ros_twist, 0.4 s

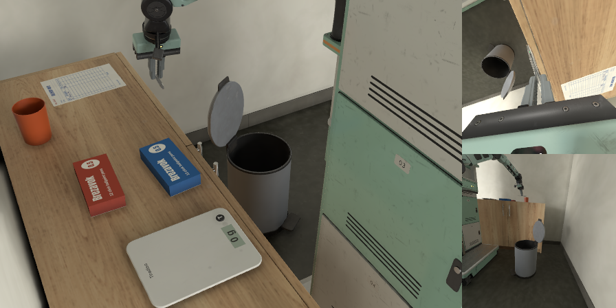R 613 420 889, 23 3 -97, 11 99 6, 9. Camera -548 799 1589, 69 -35 -63, -47 -88 -2

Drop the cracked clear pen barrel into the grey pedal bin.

twist: {linear: {x: 0.080, y: -0.221, z: 0.002}, angular: {x: 0.09, y: 0.06, z: -0.39}}
gripper: {position: 0.007}
